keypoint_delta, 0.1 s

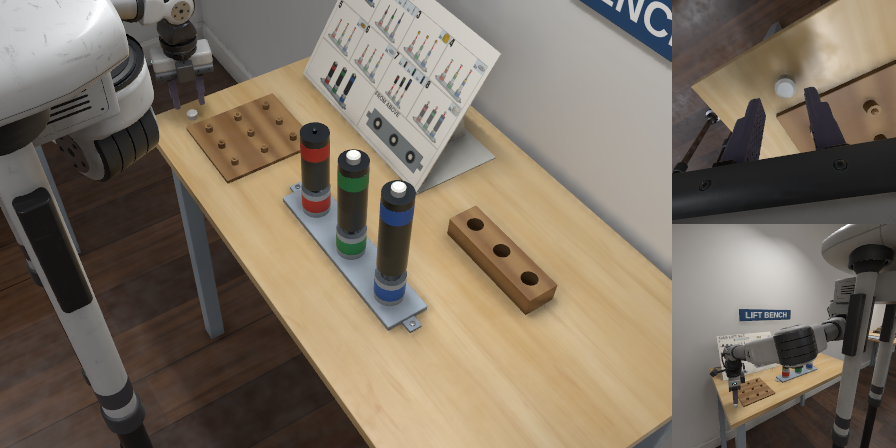R -290 1026 1230, 0 100 -1, 95 0 30, 38. Base. Camera 1074, 0 75 66, 100 0 0

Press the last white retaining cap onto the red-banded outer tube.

R500500501499501501499501501 B500500500
